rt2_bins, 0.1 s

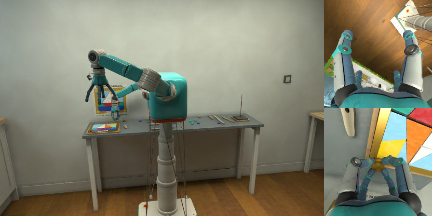R 417 -569 68, 0 -1 -100, 88 -48 1, 24, tips 0 -18 123, 19 0 122, 0 19 122, -18 0 123. L 389 429 485, 0 0 -100, 0 -100 0, 126, tips 0 73 123, 73 0 123, 0 -73 123, -73 0 123. Base. Camera 215 1599 738, -11 -96 -26, -99 12 -2

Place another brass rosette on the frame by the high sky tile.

0 128 128 128 128 128 128 236 128 128 128 128 128 128 128 128 128 128 128 128 128 128 128 128 128 128 0 128 128 128 128 128 128 128 128 128 128 128 128 150 128 128
